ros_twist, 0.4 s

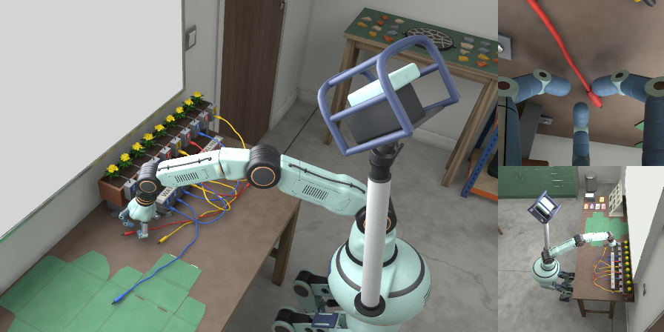R 658 281 15, 22 7 -97, 14 98 11, 26, tips 0 -21 133, 18 11 133, -18 10 133. Base. Camera -55 1090 1228, 29 -70 -65, -89 -44 8

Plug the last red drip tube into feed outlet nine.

twist: {linear: {x: 0.020, y: 0.010, z: -0.009}, angular: {x: 0.00, y: 0.00, z: 0.00}}
gripper: {position: 0.026}
thumb: {thumb_x: 0.000, thumb_y: 0.000, thumb_z: 0.000}
index: {index_x: 0.000, index_y: 0.000, index_z: 0.000}
middle: {middle_x: 0.000, middle_y: 0.000, middle_z: 0.000}
cmd_vel: {linear: {x: 0.000, y: 0.000}, angular: {z: 0.000}}
